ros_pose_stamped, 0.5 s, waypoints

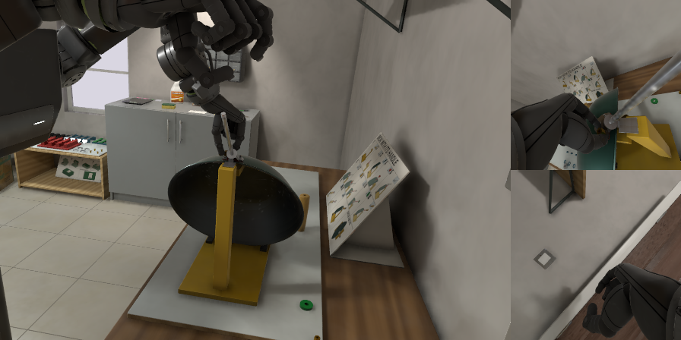R 602 -283 508, 64 0 -77, 77 0 64, 10, tips 14 23 90, 14 56 92, 5 36 62, -9 34 55, -18 33 50. L 509 99 316, -1 -1 -100, -79 -62 1, 5, tips 12 -27 105, 13 -51 105, 5 -37 56, -8 -34 51, -18 -33 47. Base. Camera 661 -631 538, -12 94 -33, 99 15 8
right_pose: {position: {x: 0.6016, y: -0.2825, z: 0.5077}, orientation: {x: 0.666, y: 0.664, z: 0.240, w: 0.240}}
right_gripper: {position: 0.0101}
right_thumb: {thumb_x: 0.0142, thumb_y: 0.0234, thumb_z: 0.0902}
right_index: {index_x: 0.0143, index_y: 0.0561, index_z: 0.0921}
right_middle: {middle_x: 0.0052, middle_y: 0.0362, middle_z: 0.0618}
right_ring: {ring_x: -0.0086, ring_y: 0.0340, ring_z: 0.0554}
right_little: {little_x: -0.0177, little_y: 0.0325, little_z: 0.0500}
left_pose: {position: {x: 0.5093, y: 0.0989, z: 0.3158}, orientation: {x: 0.899, y: -0.438, z: -0.003, w: 0.006}}
left_gripper: {position: 0.0049}
left_thumb: {thumb_x: 0.0124, thumb_y: -0.0268, thumb_z: 0.1047}
left_index: {index_x: 0.0129, index_y: -0.0515, index_z: 0.1054}
left_middle: {middle_x: 0.0052, middle_y: -0.0370, middle_z: 0.0561}
left_ring: {ring_x: -0.0084, ring_y: -0.0341, ring_z: 0.0509}
left_little: {little_x: -0.0180, little_y: -0.0335, little_z: 0.0465}
base: {forward: 0.0000, left: 0.0000, turn_left: 0.000}

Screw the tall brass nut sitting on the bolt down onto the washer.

right_pose: {position: {x: 0.6013, y: -0.2821, z: 0.5080}, orientation: {x: 0.666, y: 0.665, z: 0.240, w: 0.240}}
right_thumb: {thumb_x: 0.0143, thumb_y: 0.0235, thumb_z: 0.0902}
right_index: {index_x: 0.0142, index_y: 0.0560, index_z: 0.0921}
right_middle: {middle_x: 0.0052, middle_y: 0.0361, middle_z: 0.0612}
right_ring: {ring_x: -0.0087, ring_y: 0.0341, ring_z: 0.0549}
right_little: {little_x: -0.0181, little_y: 0.0327, little_z: 0.0493}
left_pose: {position: {x: 0.5091, y: 0.0994, z: 0.3174}, orientation: {x: 0.951, y: -0.309, z: 0.001, w: 0.000}}
left_gripper: {position: 0.0052}
left_thumb: {thumb_x: 0.0125, thumb_y: -0.0269, thumb_z: 0.1047}
left_index: {index_x: 0.0123, index_y: -0.0517, index_z: 0.1054}
left_middle: {middle_x: 0.0052, middle_y: -0.0366, middle_z: 0.0620}
left_ring: {ring_x: -0.0084, ring_y: -0.0324, ring_z: 0.0534}
left_little: {little_x: -0.0174, little_y: -0.0332, little_z: 0.0488}
